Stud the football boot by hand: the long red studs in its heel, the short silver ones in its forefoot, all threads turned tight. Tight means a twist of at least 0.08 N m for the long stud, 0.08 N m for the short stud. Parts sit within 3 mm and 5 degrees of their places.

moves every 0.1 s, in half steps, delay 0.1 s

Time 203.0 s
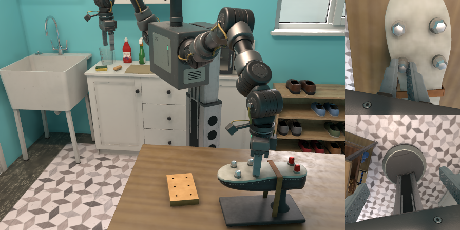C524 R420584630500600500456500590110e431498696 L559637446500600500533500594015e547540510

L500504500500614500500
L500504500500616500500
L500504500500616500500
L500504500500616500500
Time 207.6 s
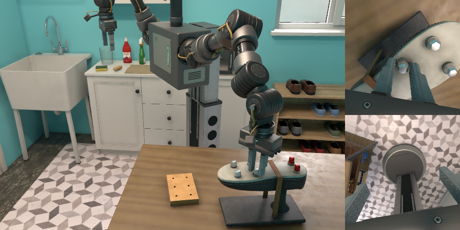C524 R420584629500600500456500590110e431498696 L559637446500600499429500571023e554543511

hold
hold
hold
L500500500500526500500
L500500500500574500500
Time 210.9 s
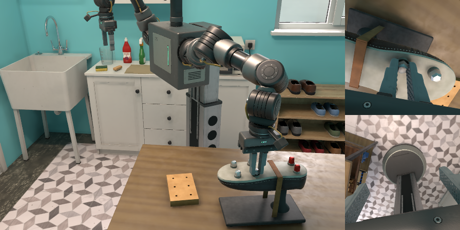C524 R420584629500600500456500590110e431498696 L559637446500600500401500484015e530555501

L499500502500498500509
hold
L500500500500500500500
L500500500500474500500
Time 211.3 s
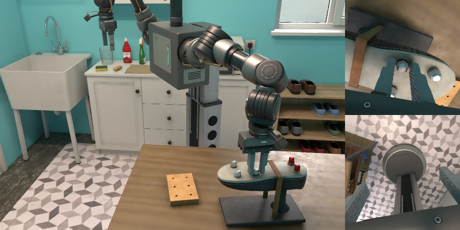C524 R420584629500600500456500590110e431498696 L559637446500600500401500483024e530555501

L500500500500428500500
L500498500500394500500
L500498500500384500500
L499498502500384500500
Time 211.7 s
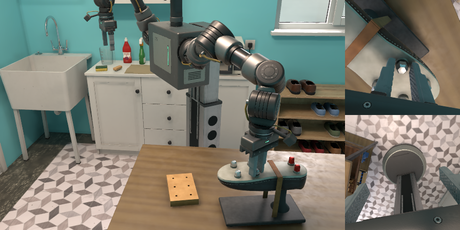C524 R420584629500600500456500590110e431498696 L559637446500600500426500433024e532551503

L499498502500384500500
L500498500500384500500
L500498500500382500500
L500500500500382500500
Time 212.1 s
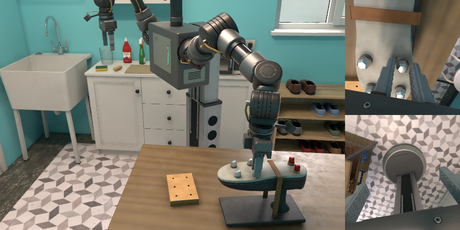C524 R420584629500600500456500590110e431498696 L559637446499600500504500400024e535546505

L500500500501384498500
L500500500501384498500
L500498500498384499500
L500498500498382499500
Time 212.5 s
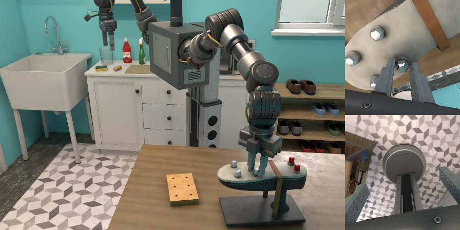C524 R420584629500600500456500590110e431498696 L559637446500600500579501439024e539542508

L500498500500382500500
L499500502500384500500
L500500500501384498500
L500500500501382498500
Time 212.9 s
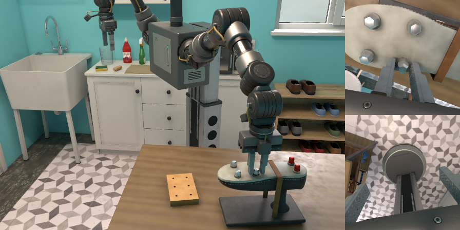C524 R420584629500600500456500590110e431498696 L559637446500600500598500521024e544540510

L500500500500384500500
L500500500500384500500
L502498501500384500500
L499498502500384500500
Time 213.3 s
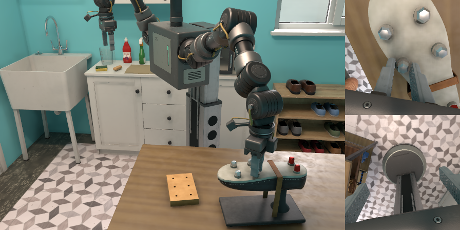C524 R420584629500600500456500590110e431498696 L559637446500600500556500583024e550541511

L499500502500382500500e517512499
L500500500500382500500
L500500500502382501500
L500500500502408501486
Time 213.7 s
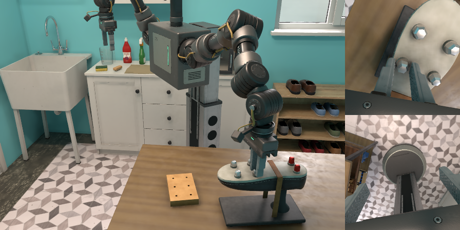C524 R420584629500600500456500590110e431498696 L559637446500600500462500593024e555543511

L500500500500456500500
hold
L499498502500500500500
hold
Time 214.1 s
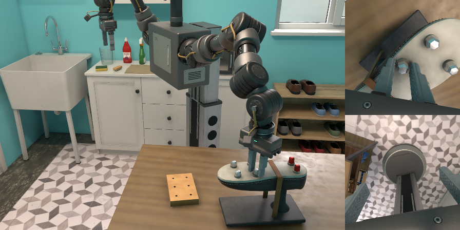C524 R420584629500600500456500590110e431498696 L559637446500600500436500577024e557546510

hold
hold
hold
L500500500500526500495
L500500500500574500504
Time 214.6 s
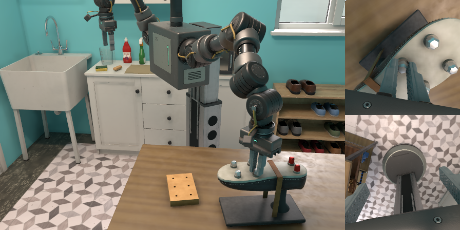C524 R420584629500600500456500590110e431498696 L559637446500600500436500577015e557546510

L500500500500608500500
L500500500500618500500
L500500500500622500500
L500500500498620499500
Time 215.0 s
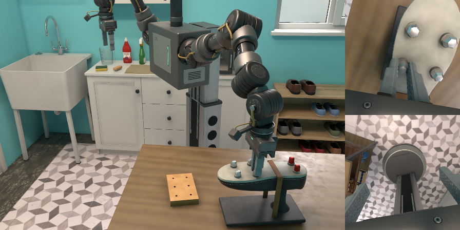C524 R420584629500600500456500590110e431498696 L559637446499600500499500600015e553543510

L500500500498620499500e469484500
L500500500499620498500
L501500498499618498500
L501500498500618500500
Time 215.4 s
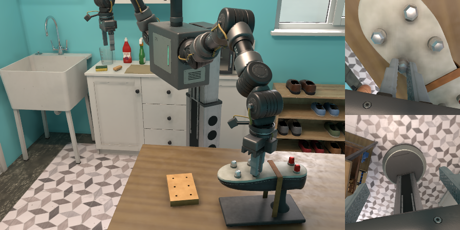C524 R420584629500600500456500590110e431498696 L559637446500600500578500563015e547540510

L501500498500618500500
L501500498500622500500
L501500498500618500500
L501500498498618499500
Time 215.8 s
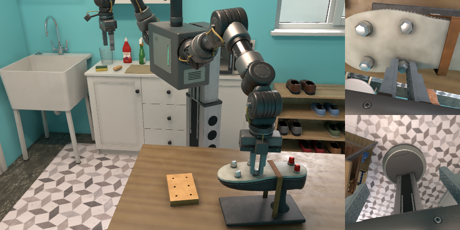C524 R420584629500600500456500590110e431498696 L559637446500600500598500479015e542540509

L501500498498620499500
L498500499498620499500
L498500499500620500500
L498500499500618500500
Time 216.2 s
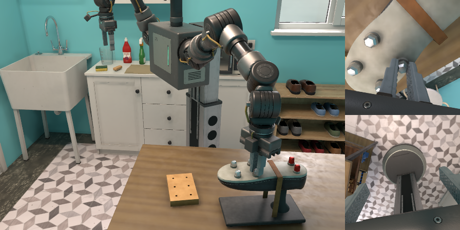C524 R420584629500600500456500590110e431498696 L559637446500600500546500411015e537542507

L500500500500618500500e480528484
L500502500500620500500
L500502500500620500500
L498502499500620500500
